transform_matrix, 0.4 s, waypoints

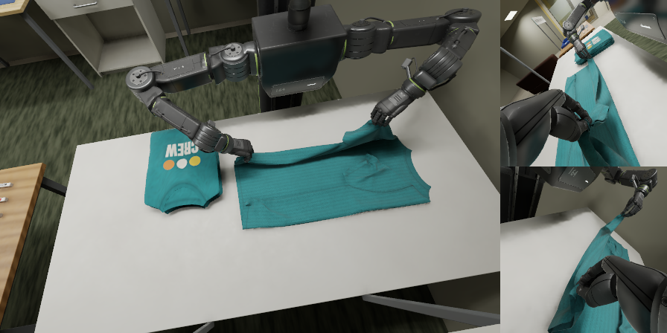R 304 -237 83, -6 0 -100, 0 100 0, 0, tips 15 42 101, 18 51 107, 5 47 105, -10 41 103, -23 42 91. L 320 217 185, -4 0 -100, -29 96 1, 0, tips 10 -43 100, 18 -46 105, 1 -47 105, -11 -41 103, -23 -42 92. Base. Camera 732 -221 815, -45 0 -89, 16 98 -8
right matrix: -0.998 0.003 -0.059 0.304 0.003 1.000 -0.002 -0.237 0.059 -0.002 -0.998 0.083; gripper: 0.000; thumb: 0.015 0.042 0.101; index: 0.018 0.051 0.107; middle: 0.005 0.047 0.105; ring: -0.010 0.041 0.103; little: -0.023 0.042 0.091
left matrix: -0.955 -0.295 -0.038 0.320 -0.295 0.955 -0.001 0.217 0.036 0.011 -0.999 0.185; gripper: 0.000; thumb: 0.010 -0.043 0.100; index: 0.018 -0.046 0.105; middle: 0.001 -0.047 0.105; ring: -0.011 -0.041 0.103; little: -0.023 -0.042 0.092
base: 0.000 0.000 0.000

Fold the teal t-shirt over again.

right matrix: -0.998 0.003 -0.061 0.299 0.003 1.000 -0.001 -0.238 0.061 -0.001 -0.998 0.082; thumb: 0.019 0.069 0.082; index: 0.016 0.025 0.094; middle: 0.004 0.035 0.099
left matrix: -0.955 -0.294 -0.038 0.315 -0.294 0.956 0.000 0.216 0.037 0.011 -0.999 0.186; thumb: 0.018 -0.068 0.082; index: 0.016 -0.025 0.094; middle: 0.004 -0.036 0.099; ring: -0.010 -0.041 0.103
base: 0.004 0.000 0.000
